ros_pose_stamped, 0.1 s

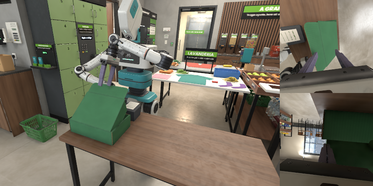R 512 -69 121, 99 7 -15, -7 100 6, 3. L 485 64 278, 29 -11 -95, 96 10 28, 77. Base. Camera 1123 663 558, -81 -46 -36, -50 87 2
right_pose: {position: {x: 0.5124, y: -0.0689, z: 0.1213}, orientation: {x: -0.006, y: 0.759, z: 0.044, w: 0.650}}
right_gripper: {position: 0.0025}
left_pose: {position: {x: 0.4846, y: 0.0639, z: 0.2780}, orientation: {x: 0.668, y: 0.728, z: 0.057, w: 0.146}}
left_gripper: {position: 0.0766}
base: {forward: 0.0000, left: 0.0000, turn_left: 0.000}

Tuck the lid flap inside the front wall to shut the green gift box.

right_pose: {position: {x: 0.5125, y: -0.0688, z: 0.1208}, orientation: {x: -0.006, y: 0.760, z: 0.043, w: 0.649}}
right_gripper: {position: 0.0042}
left_pose: {position: {x: 0.4783, y: 0.0628, z: 0.2710}, orientation: {x: 0.667, y: 0.728, z: 0.057, w: 0.147}}
base: {forward: 0.0001, left: 0.0000, turn_left: 0.001}
